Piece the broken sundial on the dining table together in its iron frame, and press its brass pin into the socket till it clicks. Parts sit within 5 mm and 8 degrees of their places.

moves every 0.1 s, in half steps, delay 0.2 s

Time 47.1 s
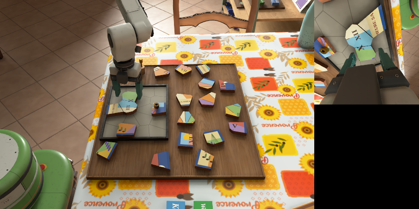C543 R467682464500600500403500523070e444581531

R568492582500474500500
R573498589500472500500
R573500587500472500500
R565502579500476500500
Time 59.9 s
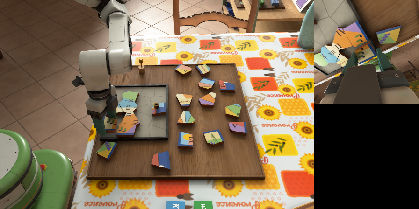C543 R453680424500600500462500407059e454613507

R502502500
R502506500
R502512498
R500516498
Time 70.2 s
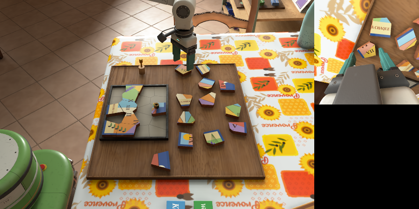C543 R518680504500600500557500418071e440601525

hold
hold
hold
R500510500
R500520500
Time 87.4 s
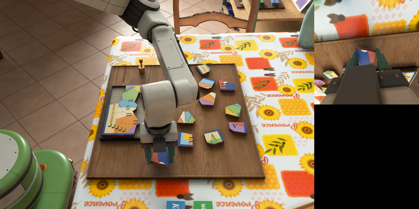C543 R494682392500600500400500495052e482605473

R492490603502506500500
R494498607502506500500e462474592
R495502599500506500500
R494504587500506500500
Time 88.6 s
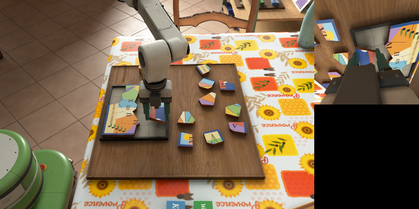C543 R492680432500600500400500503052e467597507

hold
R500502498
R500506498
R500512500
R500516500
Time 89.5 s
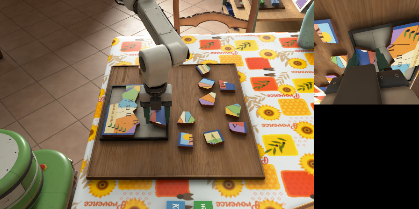C543 R492684432500600500400500503052e467599506

R500500500
hold
R500500500500500500511
hold
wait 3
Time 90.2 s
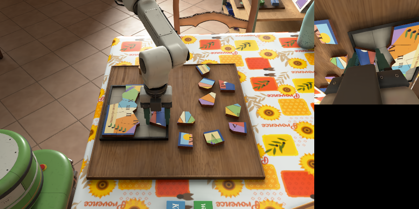C543 R492685432500600500400500503052e467600506

hold
R500498500
R500486500
R504472501
R522468503500510500500
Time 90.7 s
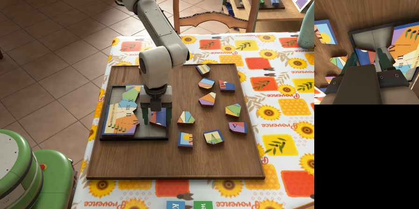C543 R492685432500600500400500503063e467600506

R544474505500520500500
R566484506500530500500
R578492507500536500500e533470480
R576498508500536500500e531476478
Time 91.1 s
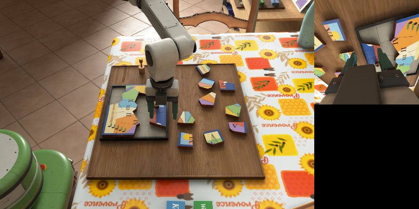C543 R497679433500600500401500510063e469595506

R564502507500530500500e523488480
R546508504498522500500e514498483
R532510503498514500500
R518514504500508500500
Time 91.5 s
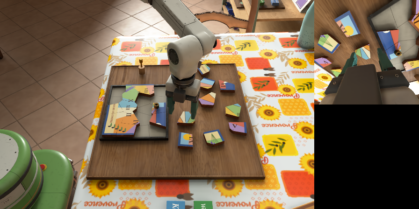C543 R513679434500600500406500535063e475591502

R506514501
R498508498
hold
R500500500
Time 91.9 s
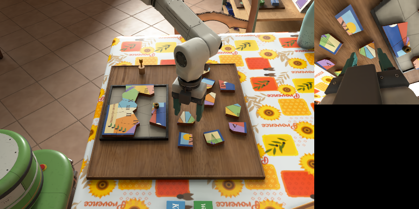C543 R517682434499600500409500541063e476592499

hold
R500502500
R498510500
R498518500
R498520500
R498516500
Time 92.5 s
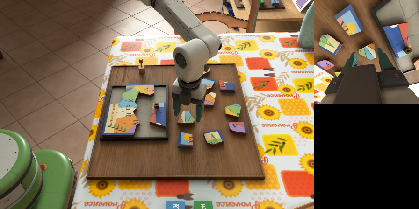C543 R517683434500600500409500541063e476593499

hold
R500502500
hold
hold
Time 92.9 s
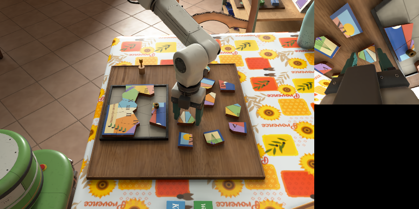C543 R517686434500600500409500541063e476595498

R500500500500500500460
R500500500500500500460
R498500500500500500460
hold
R500498500500500500460
R500498500500500500490
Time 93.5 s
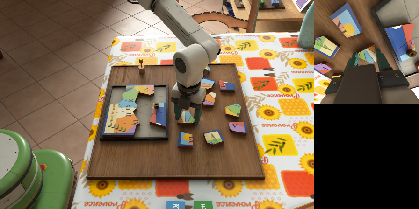C543 R517686434500600500409500541051e476595498

R500496500500500500490
R500480500500500500490
R498460502500498500500
R489446506500486500500
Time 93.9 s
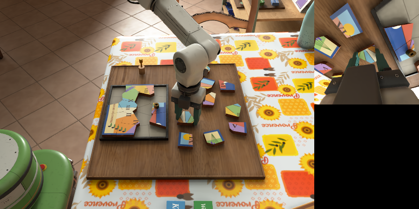C543 R517686434500600500409500541050e476595498

R479444510500470500500e492472529
R461460518500448500500e480484537
R446478523500430500500
R439492526500422500500
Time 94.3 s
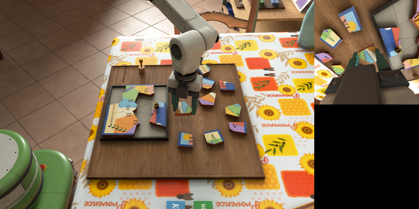C543 R514675436500600500404500526050e475590503

R439498526500420500500
R439500528502420502500
R439500528500418502500
R439500526500418500500e436530531
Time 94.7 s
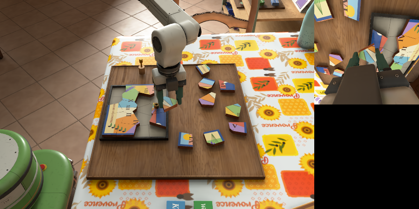C543 R501674442501600500405500470050e465593512

R439502526500420500500e435530527
R446506523500430502500
R457510519500442502500
R471518512502462500500
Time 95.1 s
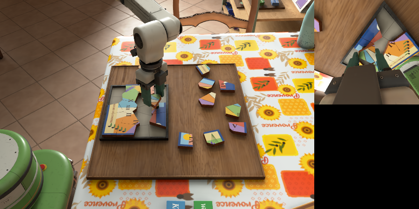C543 R488674447501600500438500422050e451600519

R484526507502480500500
R495526503
R498518500
R500510500500500500500
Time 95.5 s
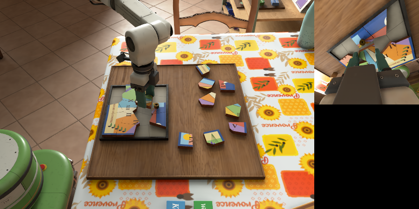C543 R483678450500600500459500409050e442605521

hold
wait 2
R500500498
R500504498
R500512498
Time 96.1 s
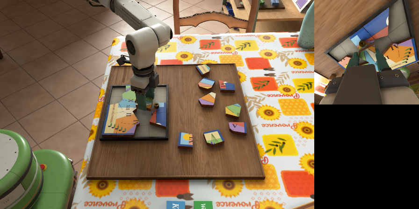C543 R483680450500600500459500409050e442607520

R500516500
R500518500
R500516500
hold
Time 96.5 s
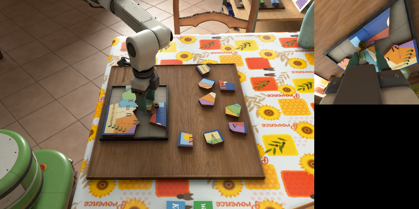C543 R483682450500600500459500409050e442608520

hold
R500500500
hold
R500500500500500500517
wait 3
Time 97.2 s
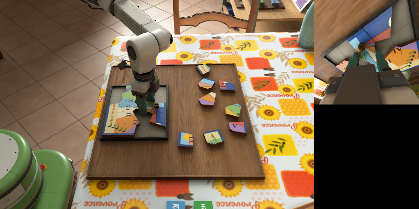C543 R483685450500600500459500409050e441608519

hold
hold
R500498500
R500484500
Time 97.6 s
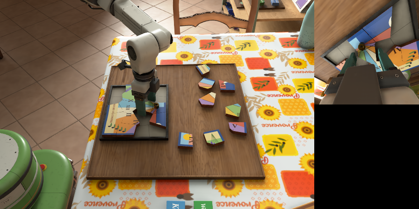C543 R483685450500600500459500409067e441608519

R504472499500502500500
R526470491500512500500
R555476483500524500500
R581484474500536500500
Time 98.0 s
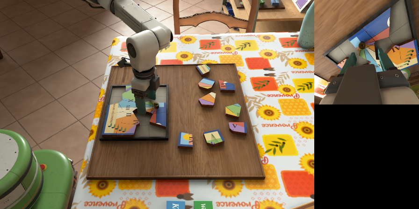C543 R483682450500600500458500409067e442607520

R595490469500544500500e584472459
R601496466500546500500e584472452
R603498469500546500500e579474447
R603500467498546500500e572480442
